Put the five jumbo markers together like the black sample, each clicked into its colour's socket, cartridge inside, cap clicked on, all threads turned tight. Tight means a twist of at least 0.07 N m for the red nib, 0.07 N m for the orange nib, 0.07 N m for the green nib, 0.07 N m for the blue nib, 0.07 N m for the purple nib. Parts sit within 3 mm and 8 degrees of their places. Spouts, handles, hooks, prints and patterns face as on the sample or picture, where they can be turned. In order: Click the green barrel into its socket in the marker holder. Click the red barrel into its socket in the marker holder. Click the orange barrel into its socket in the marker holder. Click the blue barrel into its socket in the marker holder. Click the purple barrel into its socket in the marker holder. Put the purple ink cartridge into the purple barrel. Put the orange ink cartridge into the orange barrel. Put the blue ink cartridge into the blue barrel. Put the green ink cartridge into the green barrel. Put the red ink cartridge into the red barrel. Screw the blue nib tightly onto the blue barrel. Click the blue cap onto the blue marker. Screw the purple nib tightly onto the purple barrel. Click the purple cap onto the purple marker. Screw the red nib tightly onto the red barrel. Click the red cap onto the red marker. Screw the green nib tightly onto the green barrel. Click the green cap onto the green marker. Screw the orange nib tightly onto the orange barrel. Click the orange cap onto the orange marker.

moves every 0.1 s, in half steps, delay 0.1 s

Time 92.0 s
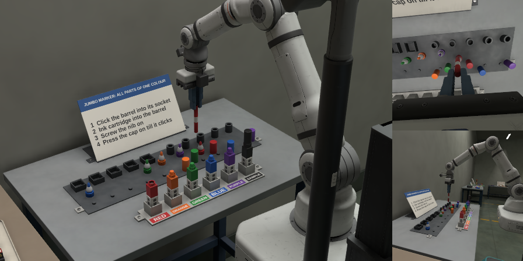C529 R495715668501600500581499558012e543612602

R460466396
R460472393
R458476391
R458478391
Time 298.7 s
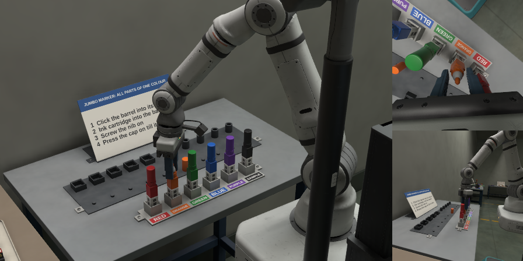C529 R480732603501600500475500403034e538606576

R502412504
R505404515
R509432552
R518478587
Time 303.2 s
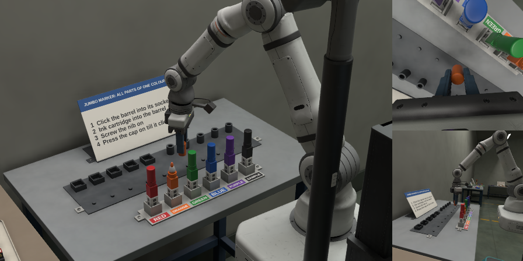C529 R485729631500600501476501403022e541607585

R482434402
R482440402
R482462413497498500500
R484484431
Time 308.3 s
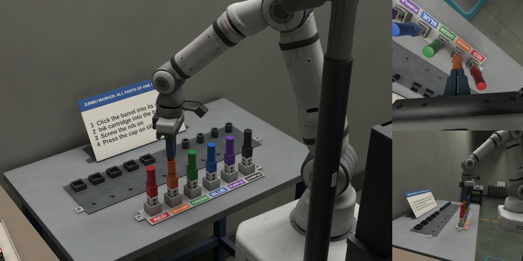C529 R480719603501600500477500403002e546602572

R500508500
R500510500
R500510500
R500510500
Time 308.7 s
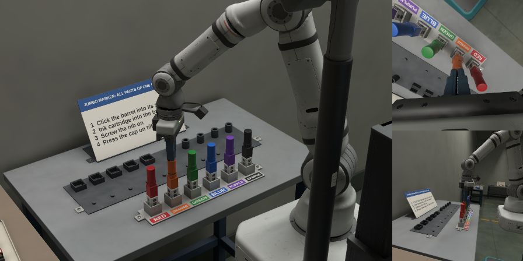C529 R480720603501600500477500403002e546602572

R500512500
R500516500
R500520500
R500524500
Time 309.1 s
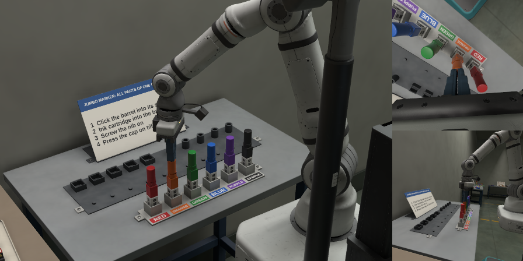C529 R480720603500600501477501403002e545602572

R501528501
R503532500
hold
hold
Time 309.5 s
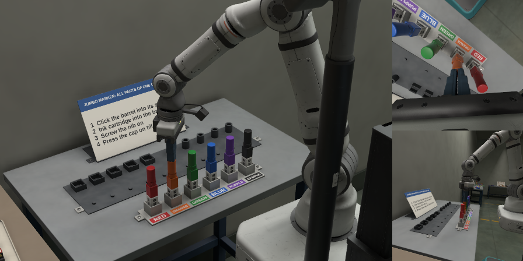C529 R480721603500600501477501403002e545602573

R500526500
R500512500
R500496500
R500486500
R500478500
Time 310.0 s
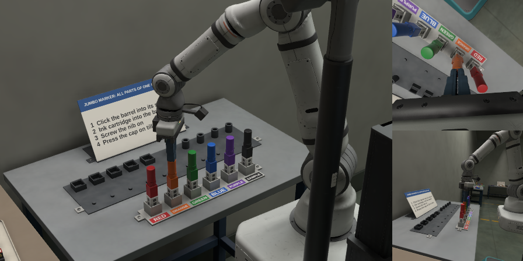C529 R480720603501600500477500403002e545603572

R501482499
R500492500
hold
hold
R500476500
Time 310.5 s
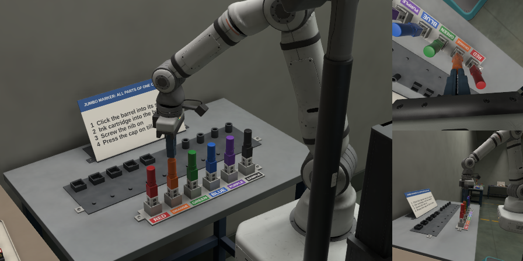C529 R480718603501600500477500403002e547602572

R500448500500500500540
R500416500500500500540
R501402499500500500540
R500404500500500500540
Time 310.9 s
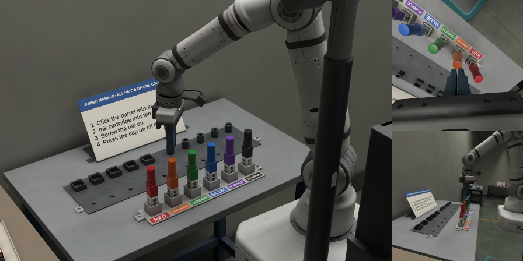C529 R480706603501600500477501403010e554600568

R500420500500500500540
R500444500500500500540
R500466500499500499538
R500484500
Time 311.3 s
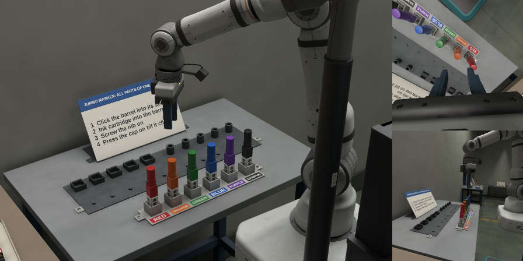C529 R480691603500600501477501403046e559598566

hold
hold
hold
hold
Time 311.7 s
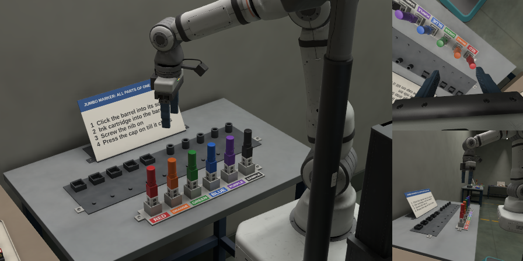C529 R480690603501600500477500403070e559598566

hold
hold
hold
hold
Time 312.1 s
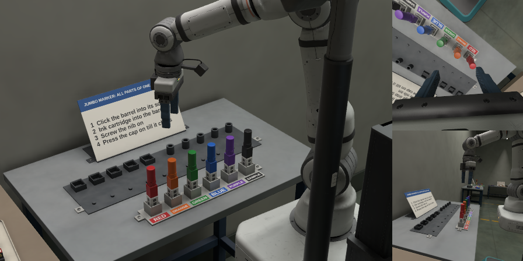C529 R480690603501600500477500403070e559598566

hold
hold
hold
hold
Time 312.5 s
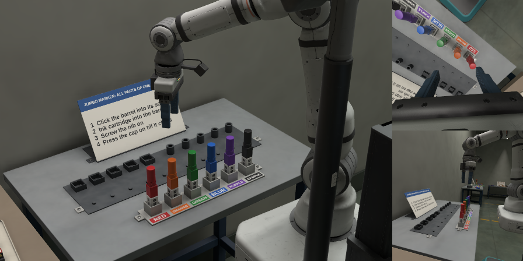C529 R480690603501600500477500403070e559598566

done
